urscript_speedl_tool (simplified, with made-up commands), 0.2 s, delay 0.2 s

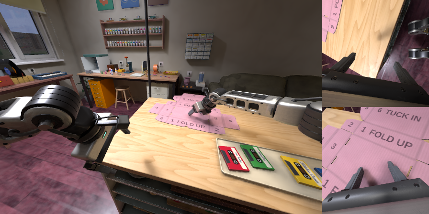R 216 349 575, -21 78 59, 94 0 34, 70. L -130 277 235, 24 91 35, -16 39 -91, 110. Base. Camera 1167, 0 47 88, 100 0 0

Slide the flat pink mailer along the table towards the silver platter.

right: speedl(in_tool([0.054, -0.173, 0.041, 0.00, 0.00, 0.00]), a=5)
right: rq_move(93)
left: speedl(in_tool([0.000, 0.000, 0.000, 0.00, 0.00, 0.00]), a=5)
left: rq_move(0)
set_base([0.000, 0.000, 0.00])
